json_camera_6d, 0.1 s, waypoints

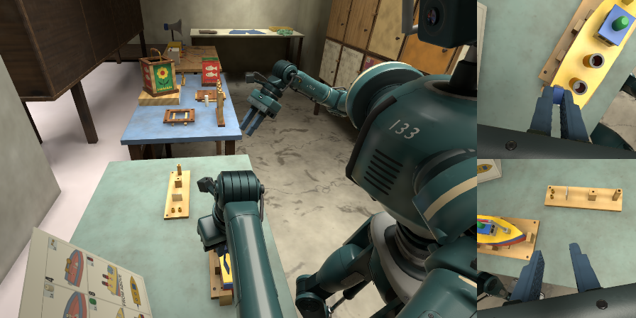R 25 -96 844, -56 81 20, -46 -49 74, 33. L -30 192 565, -13 68 72, 90 -22 38, 11. Base. Camera 1441, 2 -84 -54
{"right": {"position": [0.025, -0.096, 0.844], "rotation": [-0.695, -0.321, -0.644, -0.457, -0.495, 0.740], "gripper": 0.033}, "left": {"position": [-0.030, 0.192, 0.565], "rotation": [-0.413, -0.697, 0.586, 0.901, -0.217, 0.376], "gripper": 0.011}, "base": [0.000, 0.000, 0.000]}

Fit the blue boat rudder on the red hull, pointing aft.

{"right": {"position": [0.025, -0.096, 0.845], "rotation": [-0.695, -0.321, -0.644, -0.456, -0.495, 0.740], "gripper": 0.033}, "left": {"position": [0.003, 0.254, 0.562], "rotation": [-0.166, -0.737, 0.655, 0.984, -0.076, 0.163], "gripper": 0.000}, "base": [0.000, 0.000, 0.000]}
